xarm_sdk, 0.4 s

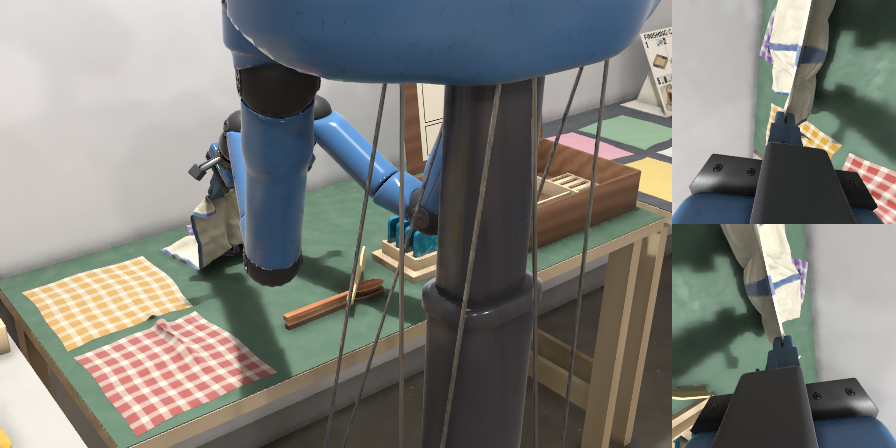R 605 -103 1004, 61 0 -79, 79 0 61, 2. L 605 57 1005, 61 0 -79, -79 0 -61, 3. Base. Camera -855 792 1678, 74 -53 -42, -59 -81 -1
right.set_servo_cartesian([605.2, -103.4, 1004.2, 142.4, -0.1, 89.9])
right.set_gripper_position(20)
left.set_servo_cartesian([605.2, 56.6, 1004.9, -142.1, 0.0, -90.1])
left.set_gripper_position(23)
base.move(0.0, 0.0, 0.0)

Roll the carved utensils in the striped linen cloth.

right.set_servo_cartesian([560.1, -103.1, 968.4, 145.8, 0.2, 89.9])
right.set_gripper_position(29)
left.set_servo_cartesian([560.6, 56.8, 968.4, -145.9, 0.3, -90.1])
left.set_gripper_position(29)
base.move(-0.1, -0.2, 0.0)
